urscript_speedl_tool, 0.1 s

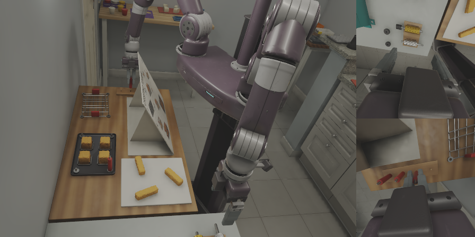R -134 744 1225, 5 95 -30, -99 1 -16, 15. L 213 595 423, 1 100 0, -16 0 99, 94. Base. Camera 822, 10 61 79, 99 -15 0

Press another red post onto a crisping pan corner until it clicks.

speedl(in_tool([0.105, 0.120, -0.080, 0.00, 0.00, 0.00]), a=5) # right
rq_move(255) # right
speedl(in_tool([-0.004, -0.001, 0.000, 0.00, 0.00, 0.00]), a=5) # left
rq_move(0) # left
set_base([0.000, 0.000, 0.00])
